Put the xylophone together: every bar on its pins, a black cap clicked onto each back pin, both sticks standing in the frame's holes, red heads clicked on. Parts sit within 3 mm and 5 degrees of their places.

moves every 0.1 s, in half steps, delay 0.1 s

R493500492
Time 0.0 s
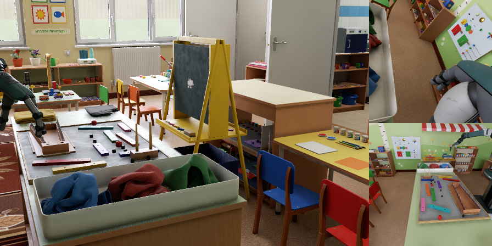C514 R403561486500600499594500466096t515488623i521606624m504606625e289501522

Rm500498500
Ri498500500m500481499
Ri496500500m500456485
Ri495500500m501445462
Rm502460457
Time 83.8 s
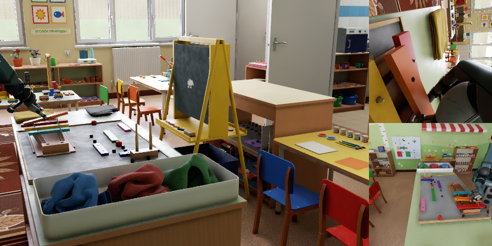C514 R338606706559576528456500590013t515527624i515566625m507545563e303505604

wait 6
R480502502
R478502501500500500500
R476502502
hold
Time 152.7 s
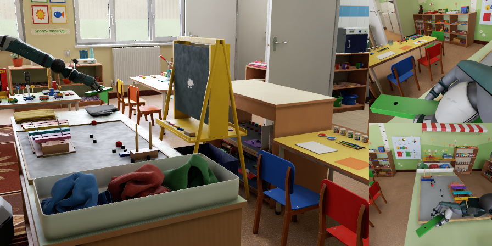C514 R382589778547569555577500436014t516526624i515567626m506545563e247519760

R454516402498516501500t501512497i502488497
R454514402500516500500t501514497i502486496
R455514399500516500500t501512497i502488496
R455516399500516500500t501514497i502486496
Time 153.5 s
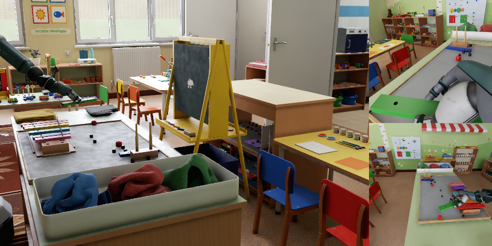C514 R366595737558569543560500420014t516526624i515567626m506545563e238511748

R454514393500518500500
R454514393500518500500
R454516393500518500500
R453516391500518500500
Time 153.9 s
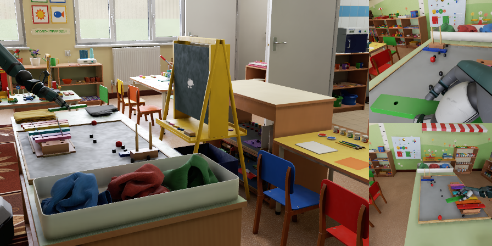C514 R358598716562570535550500413014t516526624i515567626m506545563e235511742

R452516389499518498500
R453516391499518498500
R454518397500516500500
R464524423500512500500
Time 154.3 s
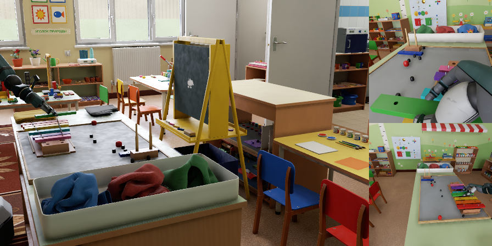C514 R350602696567569527538499408014t516526624i515567626m506545563e234511735

R476528451
R485522474t501509498i501491498
R488510484500500500500
R489500490
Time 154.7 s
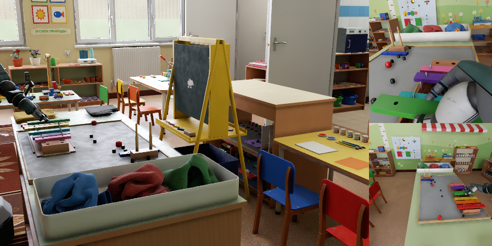C514 R347606688568570524534499406014t516526624i515567626m506545563e235513732

hold
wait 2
R490498492
R489498490500500500500
R488500488
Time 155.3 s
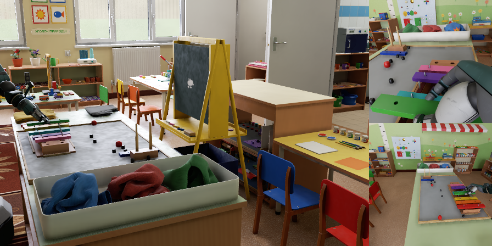C514 R347606688568570523534499406014t516526624i515567626m506545563e235513732

R489500490
R490500492
hold
hold
R491502493498498501500
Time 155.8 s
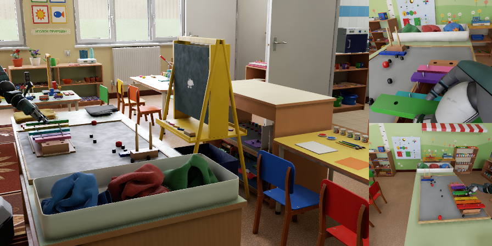C514 R346606687568570523533499406014t516526624i515567626m506545563e235513732

R491506493
R490514492498498501500
R490520492
R491522493
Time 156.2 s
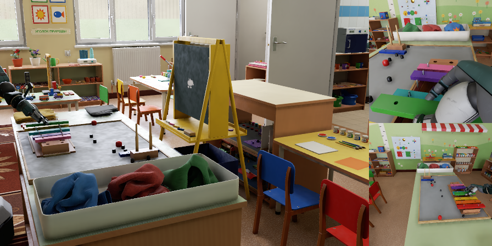C514 R346609687567571523534498406014t516526624i515567626m506545563e236514732

R493520492
R493514492
hold
hold
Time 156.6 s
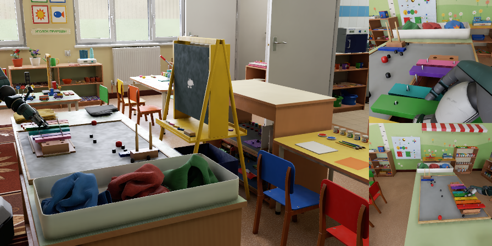C514 R346612687567571523534498406014t516526624i515567626m506545563e237515731

hold
Rt500504499i501495499
R491500493t499500500i500499500
Rt500498500i500502500
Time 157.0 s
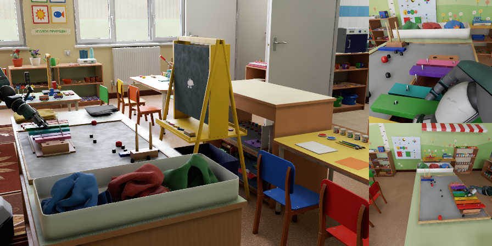C514 R346612687567571523534498406015t516526624i515567626m506545563e237515731

R491498493t500496500i500504500
R491482493t500494500i500506500m500499503
R493466492t499493500m500500506
R493460492t499497500i500502500m500500506
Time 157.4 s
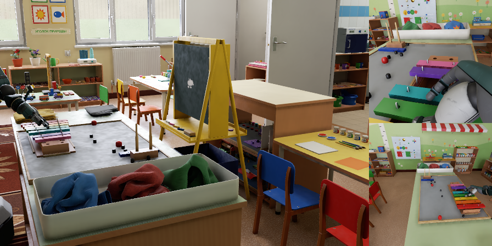C514 R346608687567571523534498406023t516521624i515573626m506544566e236514732

R493468492m500500506
R491482493t500501500m500499505
Rt500501500m500499504
Rm500500502
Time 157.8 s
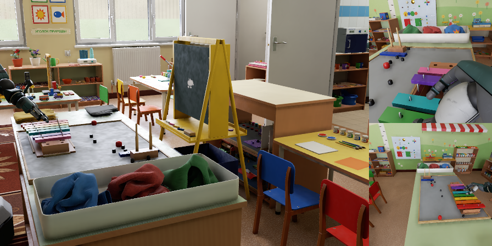C514 R346604687567571523534498406023t515520624i515574626m506543573e234512733

Rm500500501
R493500492
Rm500500501 B505500500
B514500500
B526500500
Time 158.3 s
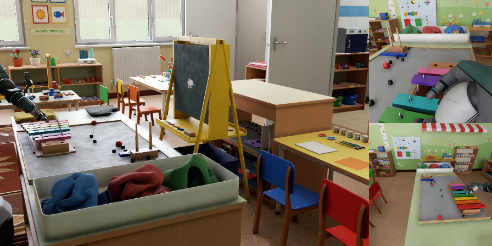C514 R347604686567571523534498406023t515521624i515574626m507543574e235512731

B537500500
B546500500
B554500500
B561500501
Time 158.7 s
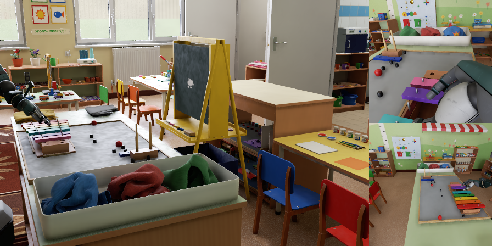C514 R354604670567571523534498406023t515521624i515574626m507543574e242512715

B567500501
B571500501
B572500500
B571500501
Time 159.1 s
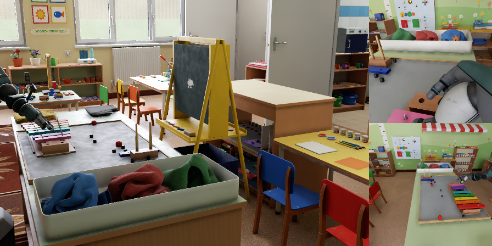C514 R366604645567571523535498406023t515521624i515574626m507543574e255512689

B570500499
B567500499
B562500500
B555500500
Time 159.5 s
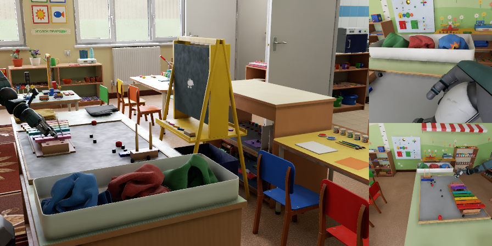C514 R378604619567571524535498406023t515521624i515574626m507543574e268514664

B546500500
B537500500
B526500500
B516500500
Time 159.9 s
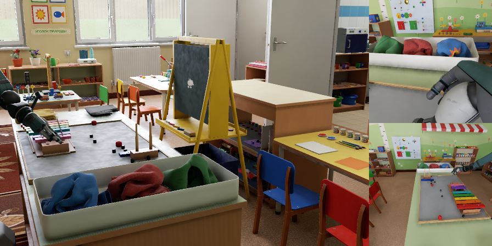C514 R386605607566571523535498406023t515521624i515574626m507543574e276515649

hold
hold
hold
hold
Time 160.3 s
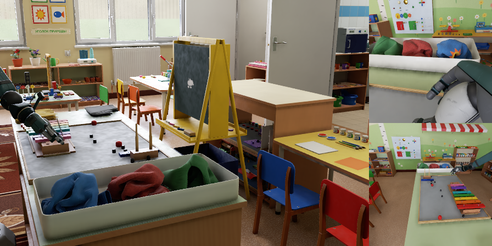C514 R387604606567571523534498406023t515521624i515574626m507543574e276514648

hold
R515508486502494499500t500497500i500502500
R548516502502490499500
R571524514503488498500
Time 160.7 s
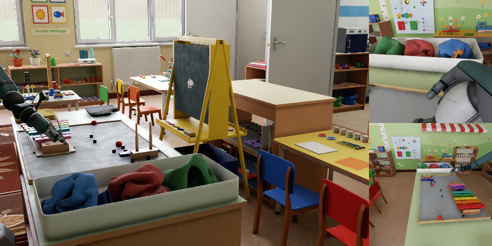C514 R392605609566571524537498407025t515519624i515575626m507543574e279517648

R580526518505488497500
R587526521504488495500
R589528525503488498500
R589526525503488498500
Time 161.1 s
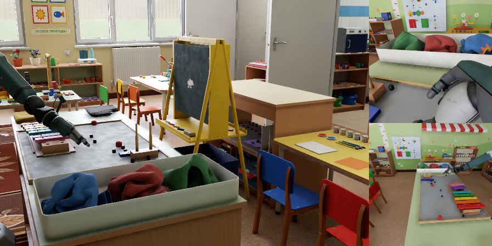C514 R411610618565570531543499410027t515518624i515576626m507543574e291529649

R588526523502488496500
R588526523504490495500
R585526522505490497500
R566520514503492498500
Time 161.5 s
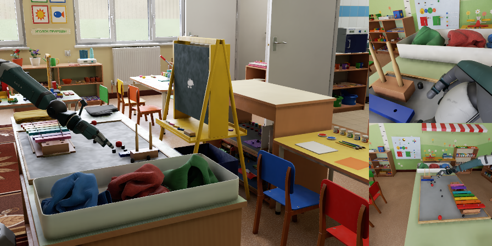C514 R431615628564568536549500413027t515518624i515576626m507543574e301546652

R544514504502494496500
R517506490502496496500
hold
hold
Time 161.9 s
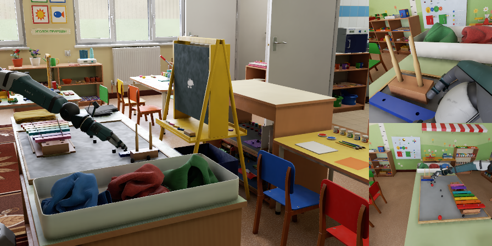C514 R438617632563568537551500414027t515518624i515576626m507543574e305554653

hold
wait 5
R493520476
R494538474
R494546474
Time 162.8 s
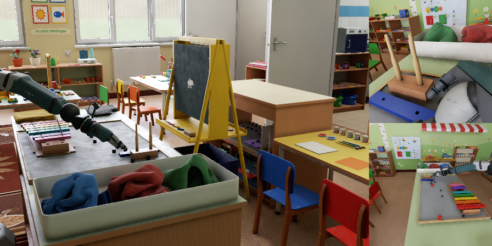C514 R438620631564568537551500414027t515518624i515576626m507543574e305557653

R493536476
R491522477
hold
hold
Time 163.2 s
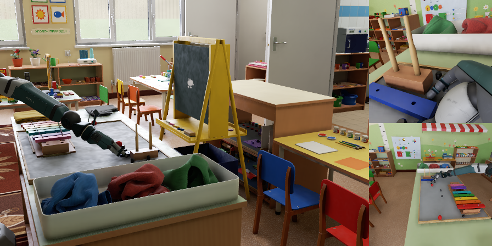C514 R438625631564567537551500414027t516518624i515575626m507543574e306560652

Rt500506500i500493499
hold
Ri500494500
Rt499505500i500496500
R492502479i500496500
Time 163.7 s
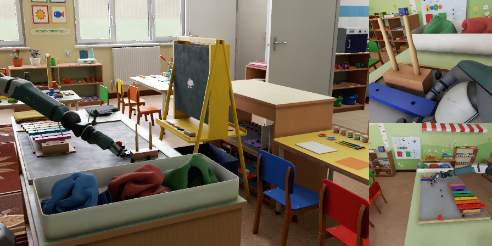C514 R438625631564567537551500414018t516523624i515569625m507543574e306560652

Rt499504500i500495500
Rt499501500i500499500
Rt500506499i501495499m500500499
Rt500511497i501490497m500500497
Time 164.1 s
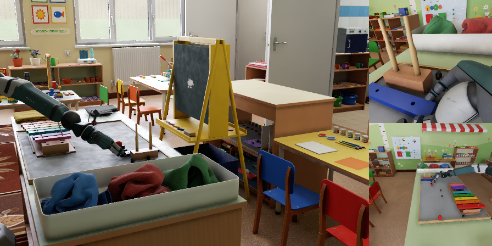C514 R438625631564567537551500414016t516525625i515567626m507543574e306560652

Rt501513496i502487496
Rt500509498i501492498m500500497
Rt500505499i501496499m500500497
Ri500496499m500500497
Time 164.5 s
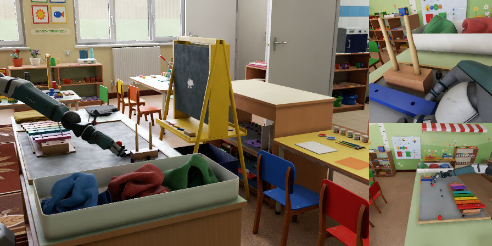C514 R438625631564567537551500414014t516525624i516566625m507544571e306560652

Rm500500497
Rm500500497
R489502477
R477502472502500499500
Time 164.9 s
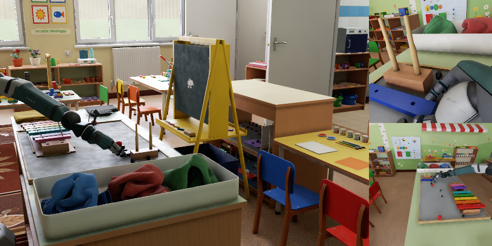C514 R438625631564567537551500414015t516525624i515567625m507544567e306560652

R464502466
R457502462
R456502461500502500500
R456502461
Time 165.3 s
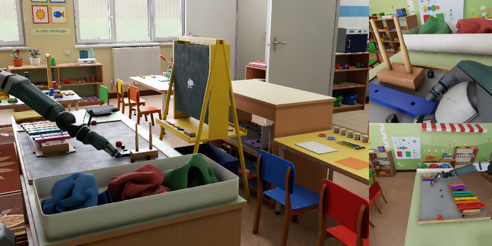C514 R432625628565567536549500413015t516525624i515567625m507544566e304553651

R455502463503502501500
R458502464
R462502467502500499500
R473502470
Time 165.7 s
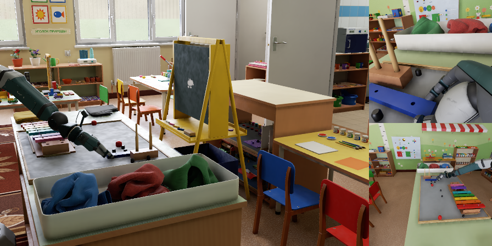C514 R425625625566567534547500412015t516525624i515567625m507544566e301546650

hold
R491502477503498501500
hold
R493502476
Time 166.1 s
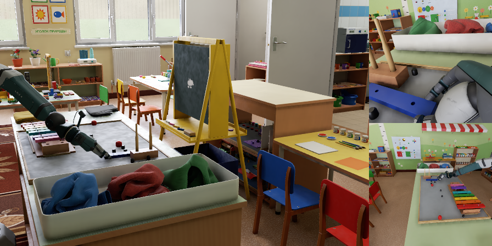C514 R424625625565567534546500411015t516525624i515567625m507544566e301545650

hold
Rt500504499i501496499m500501499
Rt500501500i500499500m500500499
Rt500499500i500501500m500499500
R491504477t500497500i500503500m500499501
R494504478t500495500i500505500
R507502484500496500500t500493500i500508500m500500504
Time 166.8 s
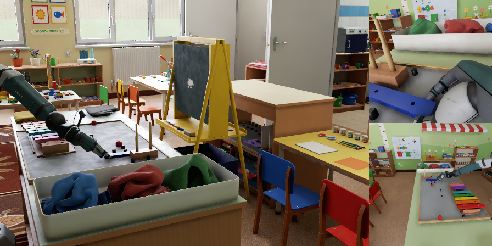C514 R424625625565567534546500411018t516523624i515569625m507543566e301546650

R522502490t499493500i500508500m500500506
R531502493502494499500m500500506
R531502493t499499500i500501500
R531502493502494499500i500499500
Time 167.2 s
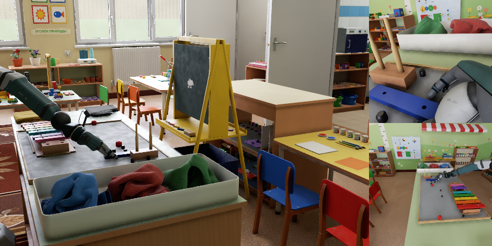C514 R431625628565567536549500413028t516517624i515577625m507543573e303552651

R530502492m499501501
R527502491502494499500
R522502490
R511502487t500501500
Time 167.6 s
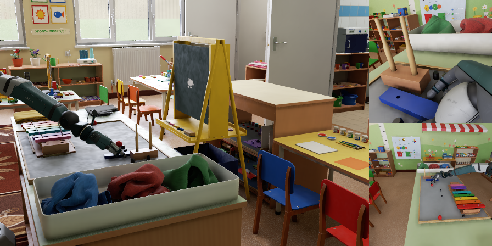C514 R438625631564568537551500414027t515517624i515576625m506544574e306561652

hold
hold
hold
Rt500505500i500496500
hold
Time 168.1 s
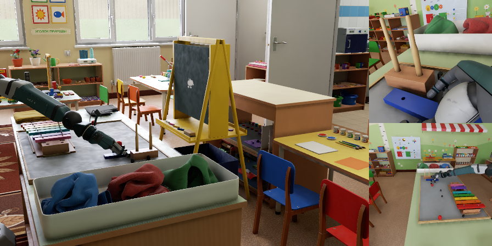C514 R440625631564567538551500414027t516518624i515576625m506544574e307562652

Ri500496500
Rt499504500i499496500
Ri499496500
Rt500504500i500496500
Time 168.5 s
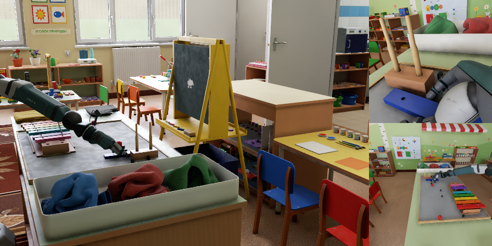C514 R439625631564567538551500414019t516523624i515571625m506544574e307562652

Rt499504500i500495500
Rt499504500i500495500
Rt499500500i500499500
Rt500507498i501493498m500500499
